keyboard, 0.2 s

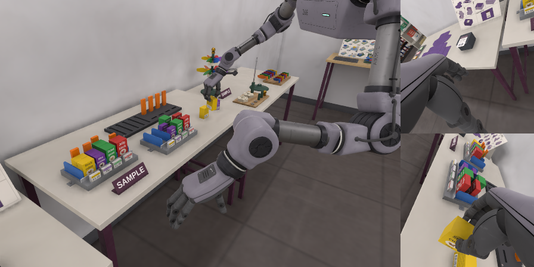R 87 508 1362, 0 100 3, -80 1 -60, 29, tips 15 24 124, 22 68 126, 5 68 125, -12 41 57, -27 39 52. L 14 440 440, 0 100 0, 99 0 14, 96, tips 15 12 123, 26 -105 124, 5 -106 125, -16 -106 122, -40 -102 103. Base. Camera 660, 2 47 88, 100 -4 0

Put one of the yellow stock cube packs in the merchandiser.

R> a18 r12 s20 e8 x15
